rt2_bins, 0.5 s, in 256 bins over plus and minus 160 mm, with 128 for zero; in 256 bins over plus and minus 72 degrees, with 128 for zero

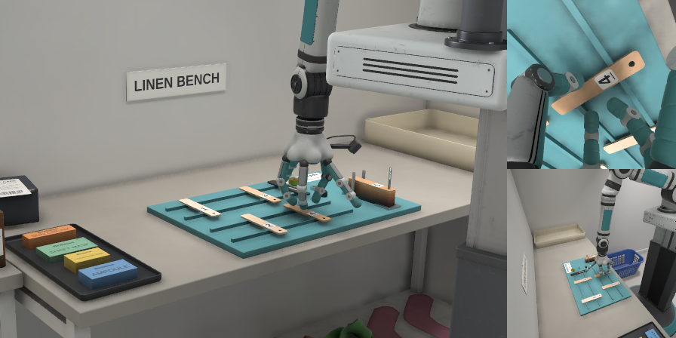R 446 -177 53, 0 0 -100, 22 98 0, 37, tips 0 -27 146, 113 -37 129, 16 21 146, -16 22 146, -112 -37 129. Camera -512 1264 596, 59 -77 -27, -79 -61 3

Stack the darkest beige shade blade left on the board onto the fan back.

0 128 130 109 128 128 128 209 128 134 127 126 129 129 125 124 127 130 125 127 130 129 130
